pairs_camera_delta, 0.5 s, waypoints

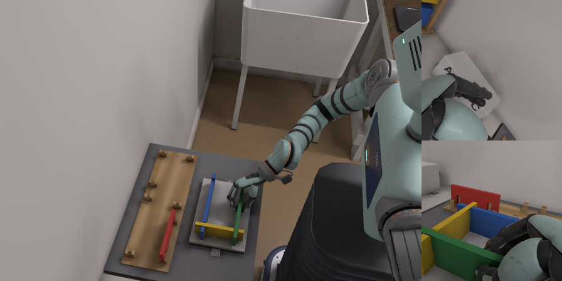R 85 194 1119, -19 97 17, -98 -19 -2, 6, tips 15 33 102, 19 53 104, 3 51 102. L -8 318 736, -49 -58 65, 77 -64 1, 81, tips 13 10 103, 18 -89 104, 3 -89 105. Base. Camera 1032, 4 -64 -77

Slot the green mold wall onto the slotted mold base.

R: position x=-13 y=-28 z=-43 rotation rx=+0.4 ry=+0.6 rz=-0.4 grip=+9 thumb thumb_x=+0 thumb_y=-5 thumb_z=+0 index index_x=+0 index_y=+4 index_z=+0 middle middle_x=+0 middle_y=+4 middle_z=+0 | L: position x=+0 y=+0 z=+0 | base forward=+0 left=+0 turn_left=+0.0
